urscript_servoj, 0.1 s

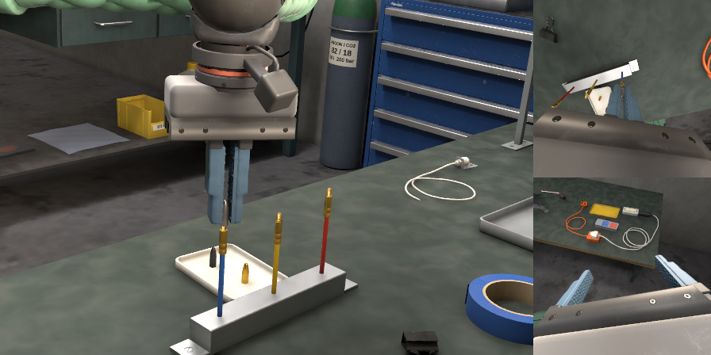R joints 76 30 -45 97 -99 77 -18, 869 -27 1157, 38 68 -63, 92 -32 22, 110. L joints -30 92 37 92 92 -96 -158, 622 792 942, 0 0 -100, 31 -95 0, 7. Torso joints 532. Camera 1296 868 1220, -94 -5 -34, -8 99 6
servoj([1.3222, 0.5260, -0.7854, 1.6989, -1.7210, 1.3437, -0.3169]) # right
rq_move(0) # right
servoj([-0.5297, 1.6002, 0.6450, 1.6138, 1.6003, -1.6768, -2.7621]) # left
rq_move(239) # left
set_torso([0.532])

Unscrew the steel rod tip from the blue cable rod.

servoj([-0.5106, 1.5997, 0.6259, 1.6169, 1.5924, -1.6749, -2.2980]) # left
rq_move(255) # left
